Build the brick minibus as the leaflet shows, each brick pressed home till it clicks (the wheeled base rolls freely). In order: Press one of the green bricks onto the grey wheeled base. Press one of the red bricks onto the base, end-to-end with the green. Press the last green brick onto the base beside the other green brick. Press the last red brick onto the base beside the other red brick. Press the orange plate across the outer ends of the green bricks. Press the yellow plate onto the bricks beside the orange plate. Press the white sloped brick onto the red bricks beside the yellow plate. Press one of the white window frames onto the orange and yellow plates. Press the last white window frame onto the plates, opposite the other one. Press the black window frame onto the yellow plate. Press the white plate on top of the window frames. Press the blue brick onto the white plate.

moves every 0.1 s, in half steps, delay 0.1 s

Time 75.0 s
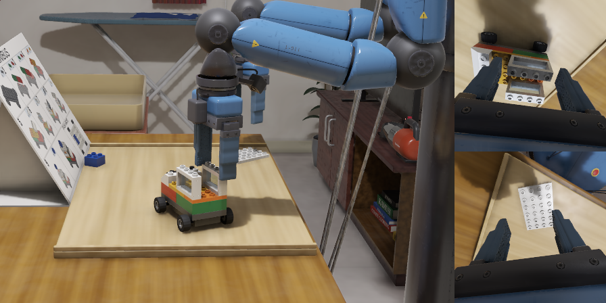C516 R513597661500600500567500425062e592539666 L498593556499600500547500412079e577545557

L485474535500534500500
L481486548500544500500
L476498560501556497500
L471506571501566497500
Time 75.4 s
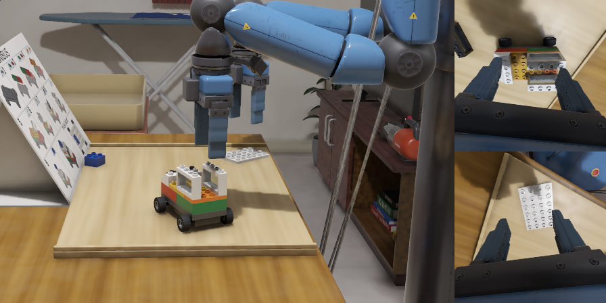C516 R513597661500600500567500425062e592539666 L495587564499600499525500403079e573545556

L470516573500568500500
L470526575501568502500
L470532575502568499500
L472536573502568499500
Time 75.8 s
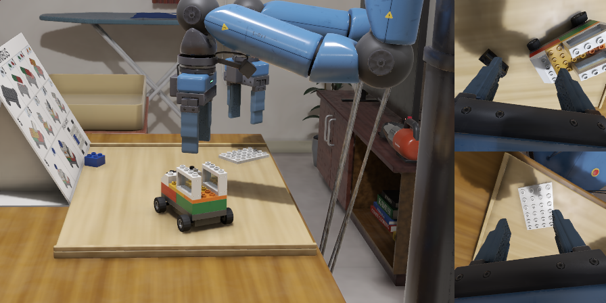C516 R512597661500600500567500425062e592539666 L488590580500600499473499404079e564545558

L476538562500560500500
L480536550500548500500
L484532538503536501500
L489526528503526501500
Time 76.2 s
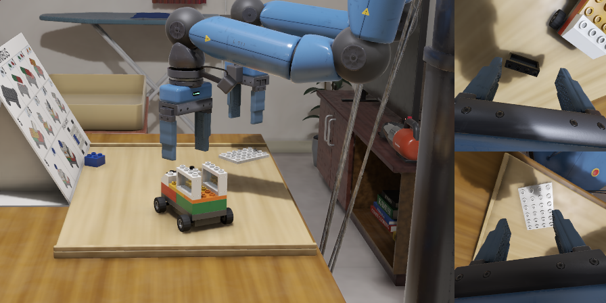C516 R513597661500600500567500426062e592539666 L483598594501600499433500425079e556544563

L497516514
hold
L500500500500500500500
hold
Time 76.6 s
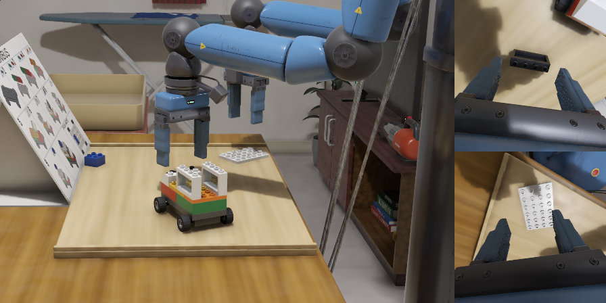C516 R513597661500600500567500426062e592539666 L481602598500600500425500434079e554543564

L500502500
L500516500500502500500
L500532500
L500538500
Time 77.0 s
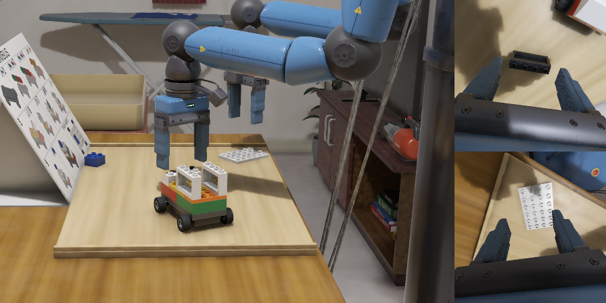C516 R513597661500600500567500425062e592539666 L481605598500600500424500435079e554543564

L500538500
L500526500
L502512499500500500472
L500504500
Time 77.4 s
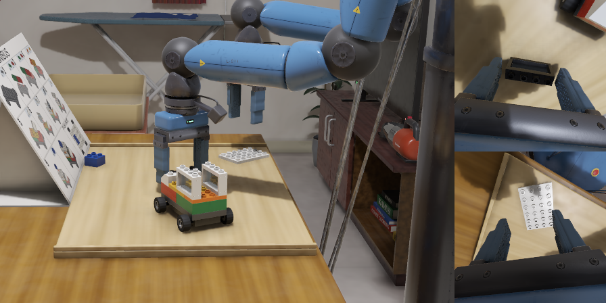C516 R513597661500600500567500425062e592539666 L481612598500600500424500435079e553543564

hold
hold
hold
hold
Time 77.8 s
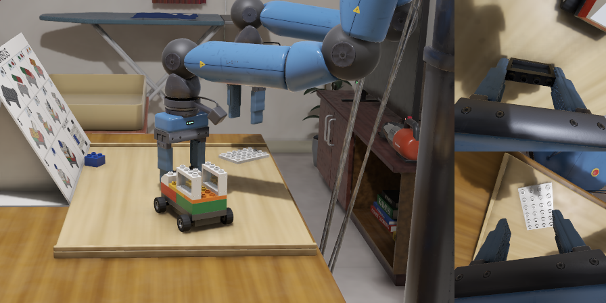C516 R513597661500600500567500425062e592539666 L481612598500600500424500435063e553543564

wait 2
L503474486500504500500
L506446470500506500500
L508422452500508500500
L509408439500512500500
